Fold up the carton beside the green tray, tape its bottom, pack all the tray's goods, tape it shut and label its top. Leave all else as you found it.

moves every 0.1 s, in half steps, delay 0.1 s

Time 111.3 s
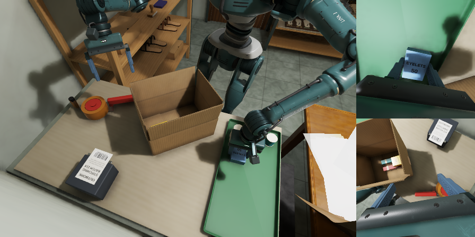C554 R445607367515592463407500464110e454579457 L557666321500600500404500529055e617571343

hold
L500500500500500500496
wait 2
L498448501e514472500
L497396502e527450501
L489366505500504500500
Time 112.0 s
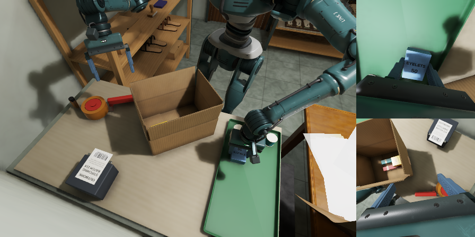C554 R445607367515592463407500463110e454579457 L557659321500600500404500529054e620565343

L483372511502508499500
L477372512502510499500
L475374514499512498500
L474374515499512498500e493460500
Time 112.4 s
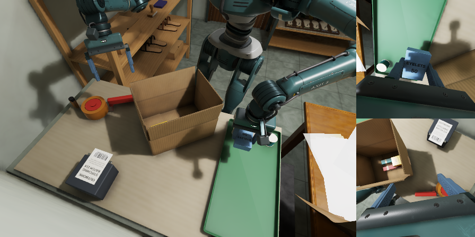C554 R445607367515592463407500464110e454579457 L553632323500600500406500534054e624557344

L469380518499512498500e483454499
L446400530499522498500
L423424543499534498500
L403456553498542497500
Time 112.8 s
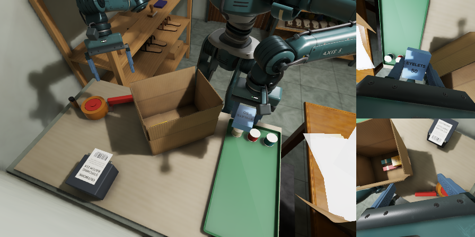C554 R445607367515592463407500464110e454579457 L544609328501600498412502547054e616549343

L392482558497548495500
L389496560497550495500e388482501
L389496560496548498500e389482510
L390496562496548498500e389490517
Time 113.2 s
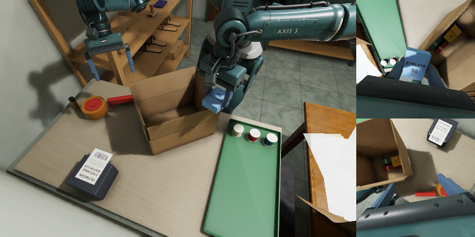C554 R445607367515592463407500464110e454579457 L522605340504600495433506574054e592545343

L393504560496548498500e391502523
L410540549497540499500e410516523
L436578534499526498500
L469606515500514500500
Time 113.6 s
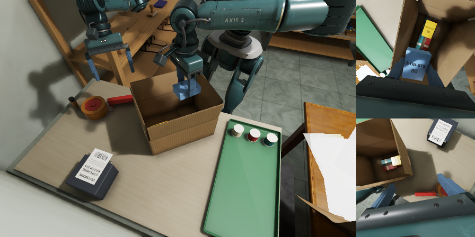C554 R445607367515592463407500464110e454579457 L501610352504600492460509591054e573548348

L491622504
L501630497e488560500
L503630498
L502626499
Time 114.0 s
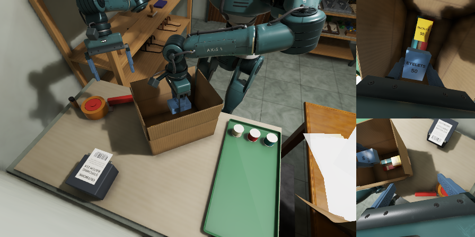C554 R445607367515592463407500463110e454579457 L499636353503600492463508593054e569562348

L502622499
L502596499
L502562499497500499510e490530511
L502528499497500499508e494510506
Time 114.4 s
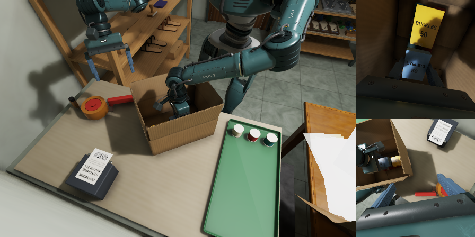C554 R445607367515592463407500464110e454579457 L499658353503600492463508593055e566573351

L500508500e497500502
hold
L500500500
hold
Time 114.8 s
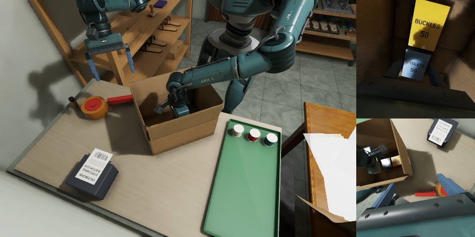C554 R445607367515592463407500463110e454579457 L499661353503600491463509592062e565574351

hold
L500448500
L500396500
L497370499501500502500e522426483
Re500498500 L501372502e517428489
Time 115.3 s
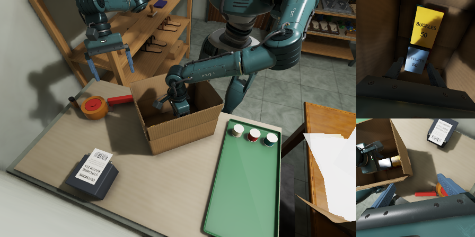C554 R445607367515592463407500463110e454579457 L499647353503600491463509592062e568564349

L500372500e513432494
L502374499
L507374500
L522386498
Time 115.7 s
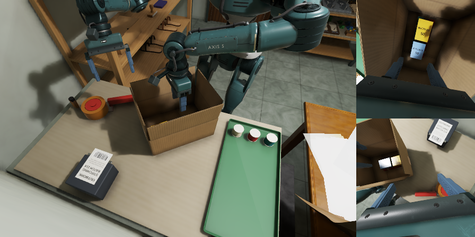C554 R445607367515592463407500463110e454579457 L499620353503600492463509593062e572551348

L561426491500504504500e572460482
L598468482501508509500
L620496479502510511500
L623506480502510511500
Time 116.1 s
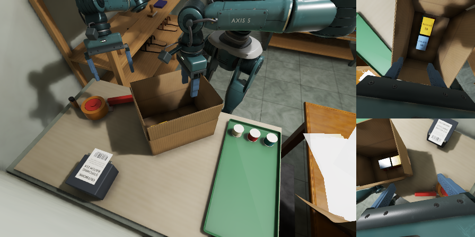C554 R445607367515592463407500463110e454579457 L514606351498600492466507594062e594546343

L621512481503510508500
L620518479503510508500
L617532482501508509500e638530525
L612548482501508509500e634536537
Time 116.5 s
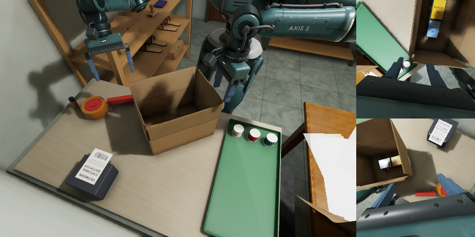C554 R445607367515592463407500463110e454579457 L540609346490599493473504596062e624552345

L602566484503508508500e616540544
L593582485502506506500
L584592486500506504500
L578596488500506504500
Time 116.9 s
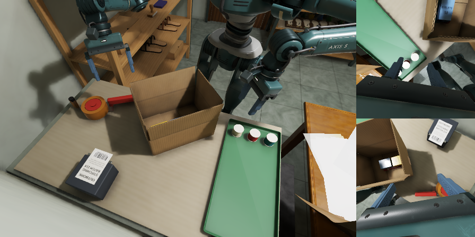C554 R445607367515592463407500463110e454579457 L561624343484599495478501597062e646560355

L575598487500506507500
L571592488499504506500
L546558494499502503500
L516520499
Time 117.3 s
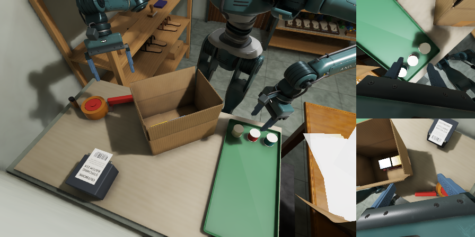C554 R445607367515592463407500463110e454579457 L576644341480598496481500598062e655562362

hold
hold
L500548500
L502594499
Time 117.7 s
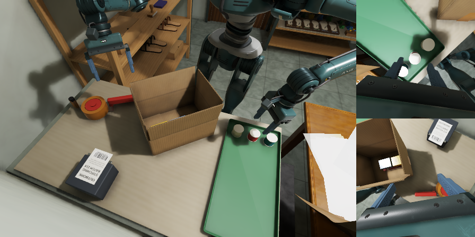C554 R445607367515592463407500464110e454579457 L576645340479598496481500598062e654563361

L503596501
L500566500500500500496
L500534500
L500510500500500500496
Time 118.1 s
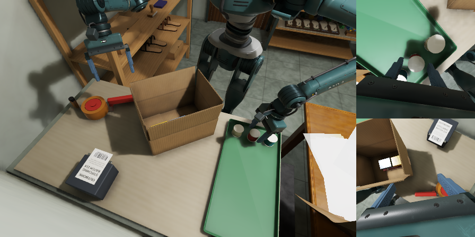C554 R445607367515592463407500464110e454579457 L577663341480598496481500598058e648566356

hold
L500498500500500500496
L500500500
L500500500500500500496
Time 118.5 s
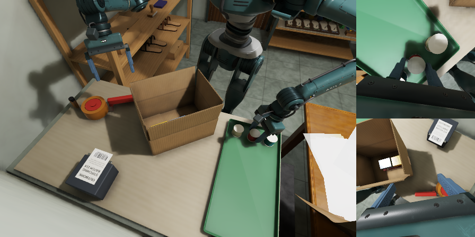C554 R445607367515592463407500464110e454579457 L577663341480598496481500598050e648566356

hold
L500500500500500500496
hold
L500500500500500500496
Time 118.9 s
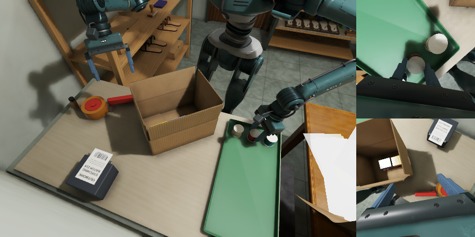C554 R445607367515592463407500464110e454579457 L577663341480598496481500598042e648566356

hold
hold
hold
L496448500500500500496
L489394502500502500500
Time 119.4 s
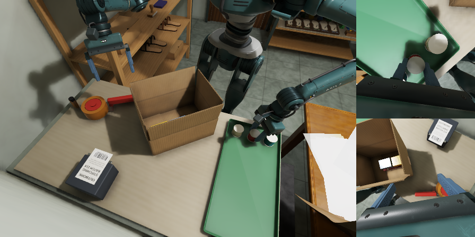C554 R445607367515592463407500464110e454579457 L576660341480598496481500598041e649565357

L471372507498510501500
L454380510498520501500
L443384511500524500500
L438384514500524500500
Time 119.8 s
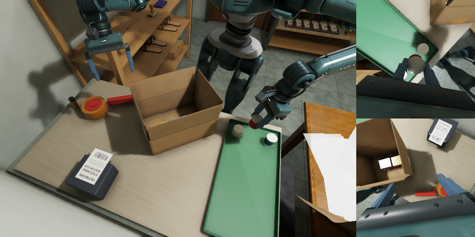C554 R445607367515592463407500464110e454579457 L568634342479598498493501600041e652562359

Re498500501 L436386515498524501500e462476470
L433390515498526501500
L422398515498530501500
L406414520498534501500
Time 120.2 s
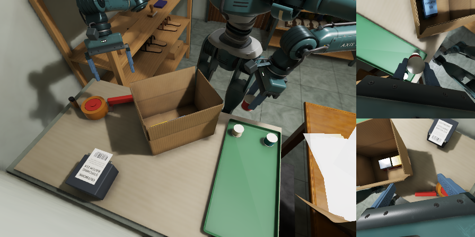C554 R445606367515592463407500463110e453579457 L554610345478598500512502599041e641556352

L391444523498540501500
L380468525497548502500e384464461
L376486526498552504500
L374492527498550504500
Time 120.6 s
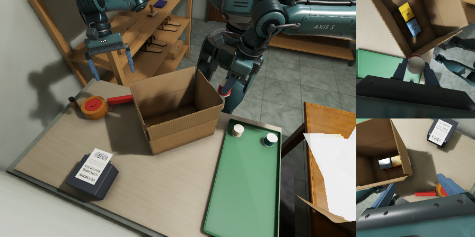C554 R445607367515592463407500464110e453579457 L530602351479598506544504589041e617549343

L373498528497550502500
L373498528497550502500e370494501
L374500527497548502500e368494514
L373500525496548505500
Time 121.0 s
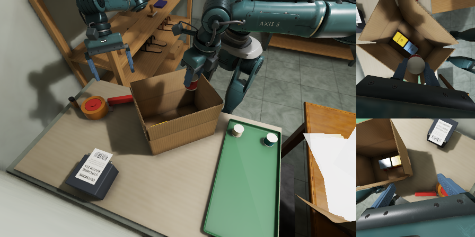C554 R445607367515592463407500464110e453579457 L503601357482598512574505568041e588547343

L375504524496550505500
L384516523495550503500
L413556516497536502500
L448596508498518501500e445546526
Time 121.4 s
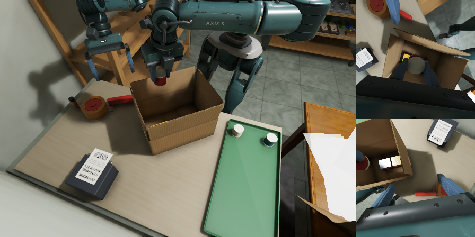C554 R445607367515592463407500464110e453579457 L479606363485598516592508539041e563552352

L480622499
L497630495
L502634496
L501632497e489566512
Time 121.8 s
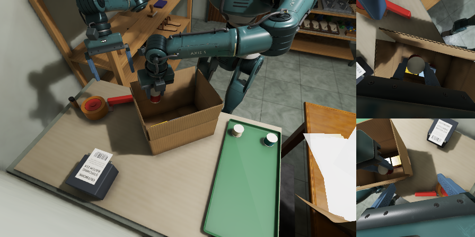C554 R445607367515592463407500464110e453579457 L476632363485597517592508537041e559566354

L501632497e489564519
L502624499498500501500e486566523
L503598498e490556521
L502566499498500501510e494538516
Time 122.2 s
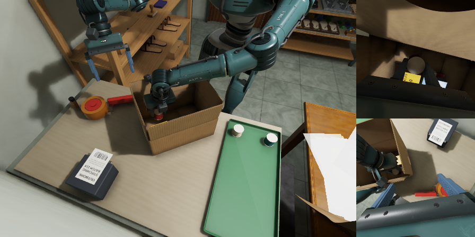C554 R445607367515592463407500464110e453579458 L477658363484597516592509537041e556579358

L501532497500500500508e492516510
L500510500500500500500e498504504
hold
hold
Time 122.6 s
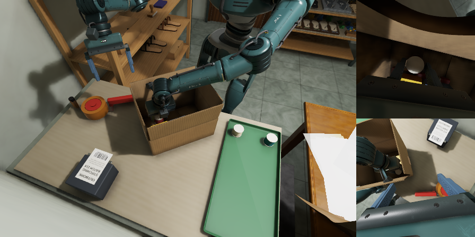C554 R445606367515592463407500464110e453579457 L477662363484597516592509537049e556581360

hold
L500446500
L500394500
L500368500e516426470
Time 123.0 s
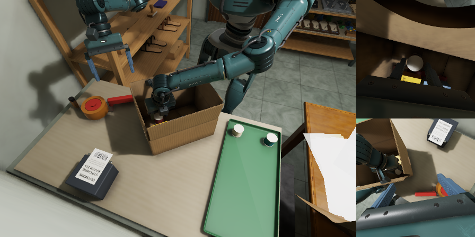C554 R445607367515592463407500463110e453579457 L477651362484597516592509537049e558576356

L499372503e513426480
L498372501e510432486
L500372500e509434492
L506372498e515436493
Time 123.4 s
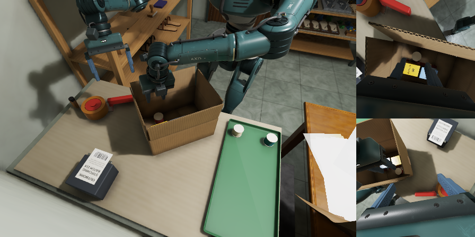C554 R445607367515592463407500464110e453579457 L477624363484598516592509537049e560561353

L518382498502496499513e521438491
L554418491502476499500
L593458482503454498500
L618488476504442500500
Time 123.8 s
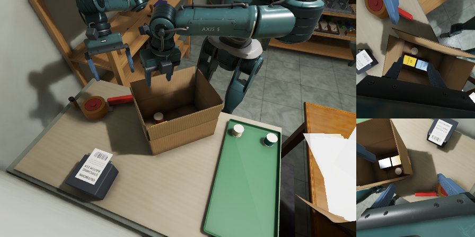C554 R444607367515592463407500464110e453579458 L487606361482597514585508552062e573550347

L623502477506440498500
L626508478505440497500e632494476
L626508478505440497500e631494489
L625506476505442497500e629498500
